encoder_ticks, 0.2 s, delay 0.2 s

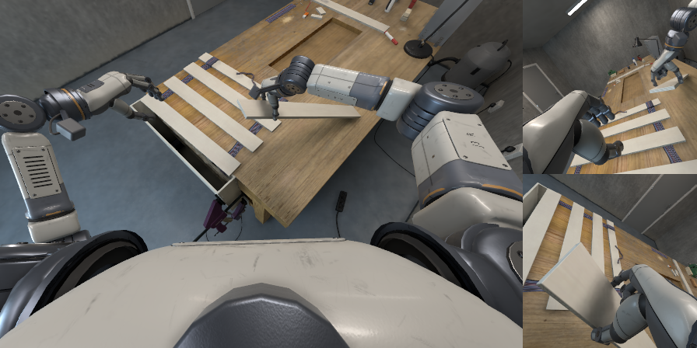R joints 74 29 -90 85 -130 52 -134, 543 -43 1067, 1 0 -100, 93 38 1, 51, tips 15 1 125, 16 90 126, 6 45 63, -10 43 56, -22 42 51. L joints 2 41 25 111 83 -72 -26, 442 270 1188, 30 -36 -88, -78 43 -45, 38, tips 15 -21 124, 21 -73 126, 4 -74 125, -12 -74 122, -27 -76 110. Torso joints 777. Camera 97 -2 1543, 38 -1 -93, -3 -100 0
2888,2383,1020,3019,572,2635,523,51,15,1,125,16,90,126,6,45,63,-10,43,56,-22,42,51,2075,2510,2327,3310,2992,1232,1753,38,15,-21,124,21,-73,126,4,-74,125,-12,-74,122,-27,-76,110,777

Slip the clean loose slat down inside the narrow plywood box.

2874,2379,1019,3008,559,2624,524,36,16,26,124,17,66,125,6,45,63,-10,43,56,-21,41,52,2065,2498,2325,3303,2989,1241,1733,38,15,-21,125,21,-73,126,4,-74,125,-12,-74,122,-27,-76,110,818
